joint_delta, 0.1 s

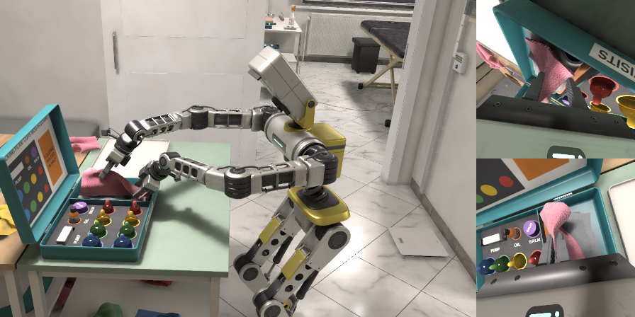R joints 91 16 -86 45 -115 65 56, 724 -173 124, 59 -7 -81, -33 -93 -16, 6. L joints 87 4 -93 64 -106 45 -125, 609 -115 78, 48 -48 -73, 30 88 -38, 43. Torso joints 331. Base. Camera 811 1433 955, -32 -84 -43, -94 33 5

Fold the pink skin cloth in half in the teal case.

R500500500500500500500499 L500500500498501500499497 B500500500
